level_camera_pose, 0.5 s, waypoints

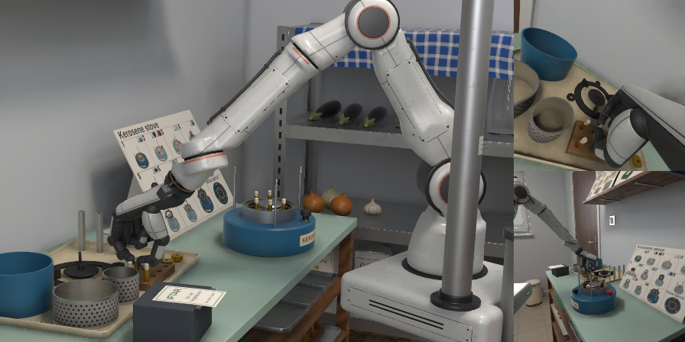R -238 570 1669, -5 100 3, -88 -6 47, 0, tips 25 52 154, 26 78 156, 9 62 100, -14 57 89, -30 57 80. Base. Camera 607, 0 21 98, 100 -2 0
R440642667495600503412494547000t500500500i500500500m500500500r500500500l500500500 B500500500

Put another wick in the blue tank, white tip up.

R441634668495600503411494546000t501506497i501495498m500500493r500501493l500502495
